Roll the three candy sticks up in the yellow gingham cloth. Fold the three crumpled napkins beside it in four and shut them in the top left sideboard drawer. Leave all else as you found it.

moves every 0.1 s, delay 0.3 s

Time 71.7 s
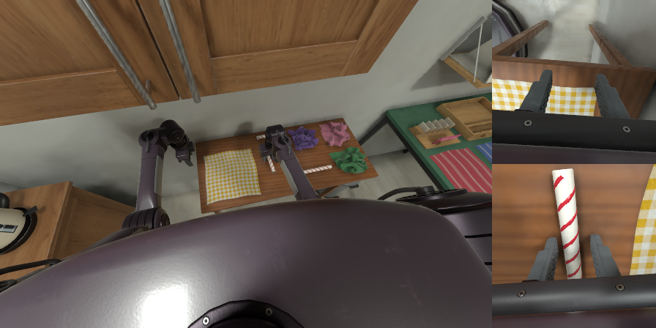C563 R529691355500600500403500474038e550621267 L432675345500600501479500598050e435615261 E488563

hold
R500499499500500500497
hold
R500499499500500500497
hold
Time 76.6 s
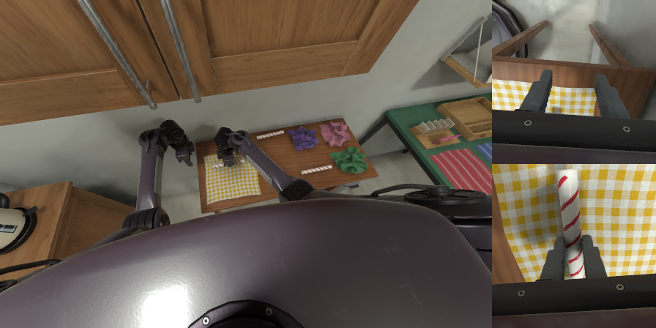C563 R478686345500600500521500402019e537615280 L432675345500600501479500598050e436615261 E488563

R501507499
hold
R501500499
hold
hold
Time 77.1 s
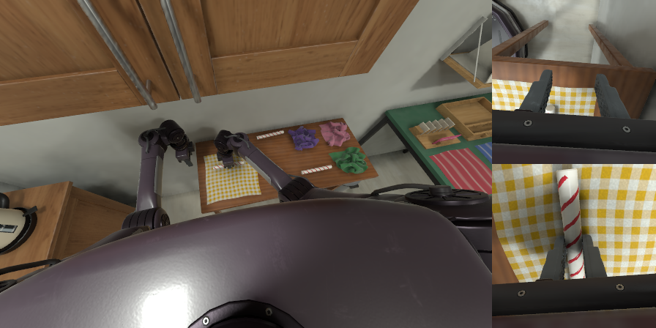C563 R478691345500600500521499402019e537614282 L432675345500600501479500598050e436615261 E488563

hold
hold
hold
hold
R501499499501500500508
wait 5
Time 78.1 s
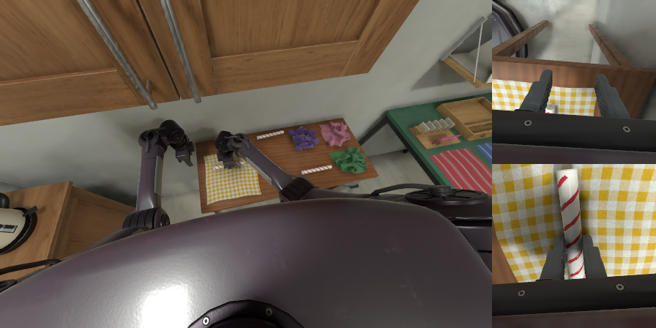C563 R478691345500600500521500402019e537614281 L432675345500600501479500598050e436615261 E488563

hold
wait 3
R501491499
R501483499500500500503
R502482499
R503483499
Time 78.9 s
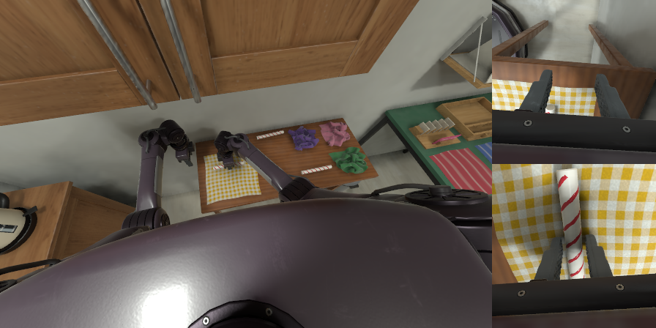C563 R478690345500600500521500402027e537614281 L432675345500600501479500598050e436615261 E488563

R503486499
R504490500
R507493503501499501500
R512494507503499501500
R519495512503499501500
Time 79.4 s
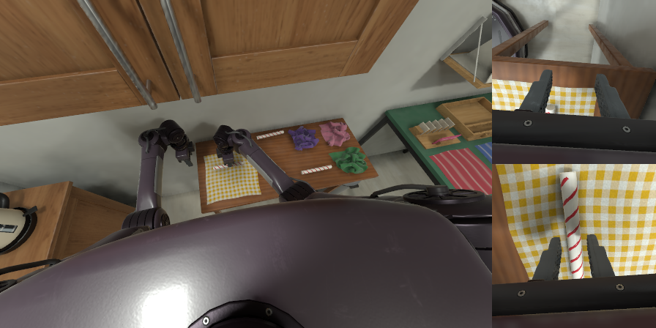C563 R479681345500600500520500402030e537616279 L432675345500600501479500598050e436615261 E488563

R526495516503499501503
R532496520504498501500
R537496524504498501500
R540497527503499501500
R541496528503499501500
